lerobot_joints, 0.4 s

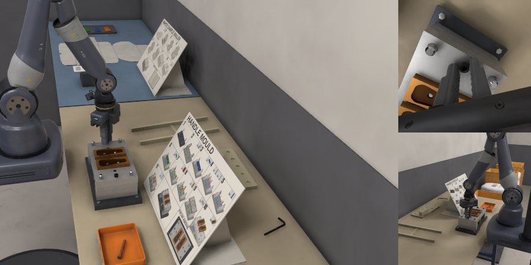R joints -4 25 126 0 29 -134, 326 17 110, 0 0 -100, 67 74 0, 17. Torso joints 595. Base. Camera 159 -1294 899, 32 81 -49, 94 -32 7
{"j1.pos": -3.7, "j2.pos": 25.3, "j3.pos": 125.6, "j4.pos": -0.2, "j5.pos": 28.9, "j6.pos": -133.9, "grip.pos": 16, "t1.pos": 594.9, "forward.pos": 0.0, "left.pos": 0.0, "turn_left.pos": 0.0}

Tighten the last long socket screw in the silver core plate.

{"j1.pos": -3.7, "j2.pos": 25.3, "j3.pos": 125.5, "j4.pos": -0.2, "j5.pos": 29.1, "j6.pos": -167.8, "grip.pos": 16, "t1.pos": 594.9, "forward.pos": 0.1, "left.pos": 0.1, "turn_left.pos": 0.0}
